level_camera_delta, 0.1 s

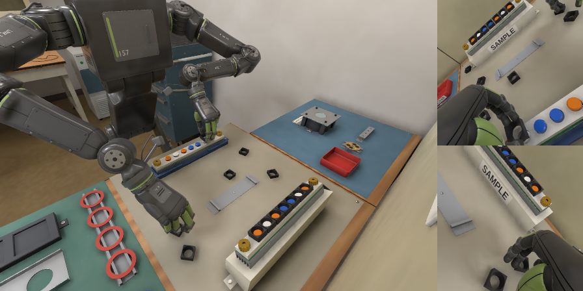R -105 473 297, 0 100 1, 91 1 -42, 40, tips 15 19 124, 23 75 125, 6 75 125, -10 41 66, -21 39 60. L -46 444 642, 0 100 0, -64 1 76, 24, tips 15 -27 124, 24 -66 126, 7 -66 126, -10 -42 56, -22 -42 51. Base. Camera 520, 1 61 79, 100 -1 0

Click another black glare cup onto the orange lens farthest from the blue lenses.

R500500500500500500501t500499500i500500500m500500500r500500499l500500500 L497502501500500500486t503470488i497517495m498516494r500500500l500500500 B500500500
